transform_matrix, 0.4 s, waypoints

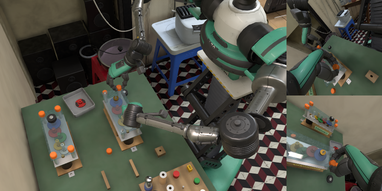R 427 -167 144, 1 2 -100, 97 -26 0, 16, tips 16 30 124, 24 60 126, 7 62 125, -10 43 56, -22 41 51. L 428 38 144, -1 1 -100, 35 94 0, 15, tips 15 -33 123, 23 -63 125, 6 -63 124, -10 -43 56, -22 -42 51. Base. Camera 664 627 1085, -26 -58 -77, -91 41 0
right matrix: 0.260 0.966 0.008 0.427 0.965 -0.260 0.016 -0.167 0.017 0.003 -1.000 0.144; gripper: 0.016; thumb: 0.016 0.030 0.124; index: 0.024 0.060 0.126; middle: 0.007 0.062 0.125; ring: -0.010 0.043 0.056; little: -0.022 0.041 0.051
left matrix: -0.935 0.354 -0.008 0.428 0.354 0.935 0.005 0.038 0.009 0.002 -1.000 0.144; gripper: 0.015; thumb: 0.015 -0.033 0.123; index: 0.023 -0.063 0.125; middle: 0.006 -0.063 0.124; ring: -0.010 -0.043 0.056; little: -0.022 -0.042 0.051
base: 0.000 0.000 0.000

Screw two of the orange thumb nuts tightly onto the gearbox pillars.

right matrix: 0.820 0.572 0.011 0.427 0.572 -0.820 0.003 -0.166 0.011 0.004 -1.000 0.144; gripper: 0.001; thumb: 0.016 0.032 0.124; index: 0.024 0.059 0.126; middle: 0.007 0.061 0.125; little: -0.022 0.042 0.051
left matrix: -0.497 0.868 -0.005 0.427 0.868 0.497 0.005 0.037 0.006 -0.002 -1.000 0.145; gripper: 0.000; thumb: 0.015 -0.038 0.122; index: 0.023 -0.060 0.125; middle: 0.006 -0.061 0.124
